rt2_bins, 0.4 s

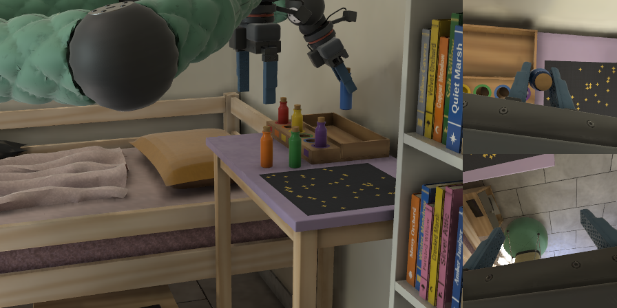R 663 -330 1016, 0 0 -100, 0 -100 0, 110. L 995 -77 959, 49 -11 -86, -22 -97 0, 27. Base. Camera 195 -1469 1249, 33 90 -27, 94 -35 -1

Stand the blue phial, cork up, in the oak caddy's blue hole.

0 128 128 128 128 128 128 0 99 178 120 127 129 111 216 128 128 128
